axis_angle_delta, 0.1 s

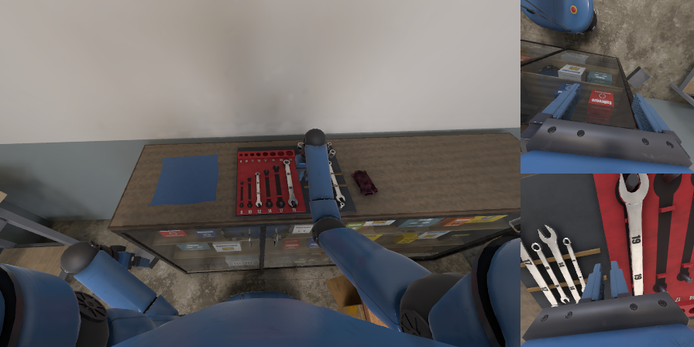R 598 -217 1054, 0 1 -100, 0 100 1, 16. L 278 450 1003, 12 0 -99, 0 100 0, 94. Base. Camera 104 -2 1743, 60 -3 -80, -5 -100 0

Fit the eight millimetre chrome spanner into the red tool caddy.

right position: 0.1 -4.4 -0.2; rotation: -0.99 -0.05 0.11 0.1; gripper: 1.6
left position: 0.0 0.0 0.0; rotation: 0.98 0.18 0.04 0.1
base: 0.0 0.0 0.0
